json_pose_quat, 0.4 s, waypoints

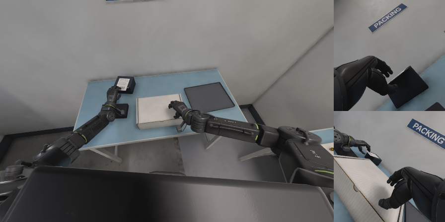R 463 -5 131, 27 30 -91, 79 46 39, 45, tips 13 9 105, 18 66 105, 4 67 105, -11 68 102, -22 69 92. L 630 355 80, 84 -1 -54, -54 -1 -84, 28, tips 13 -19 104, 18 -59 105, 4 -59 105, -10 -59 102, -23 -64 92. Base. Head 4 58. Camera 123 5 680, 53 3 -85, 6 -100 0
{"right": {"position": [0.463, -0.005, 0.131], "rotation": [0.047, 0.475, 0.854, 0.204], "gripper": 0.045, "thumb": [0.013, 0.009, 0.105], "index": [0.018, 0.066, 0.105], "middle": [0.004, 0.067, 0.105], "ring": [-0.011, 0.068, 0.102], "little": [-0.022, 0.069, 0.092]}, "left": {"position": [0.630, 0.355, 0.080], "rotation": [0.332, -0.622, 0.620, -0.345], "gripper": 0.028, "thumb": [0.013, -0.019, 0.104], "index": [0.018, -0.059, 0.105], "middle": [0.004, -0.059, 0.105], "ring": [-0.010, -0.059, 0.102], "little": [-0.023, -0.064, 0.092]}, "base": [0.000, 0.000, 0.000], "head": [0.064, 1.009]}

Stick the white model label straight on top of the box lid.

{"right": {"position": [0.511, -0.005, 0.136], "rotation": [0.082, 0.328, 0.929, 0.153], "gripper": 0.032, "thumb": [0.013, 0.016, 0.105], "index": [0.018, 0.059, 0.105], "middle": [0.004, 0.059, 0.105], "ring": [-0.011, 0.060, 0.102], "little": [-0.023, 0.076, 0.091]}, "left": {"position": [0.652, 0.354, 0.077], "rotation": [0.335, -0.617, 0.626, -0.341], "gripper": 0.015, "thumb": [0.013, -0.025, 0.105], "index": [0.018, -0.051, 0.105], "middle": [0.004, -0.051, 0.105], "ring": [-0.010, -0.051, 0.102], "little": [-0.023, -0.059, 0.092]}}
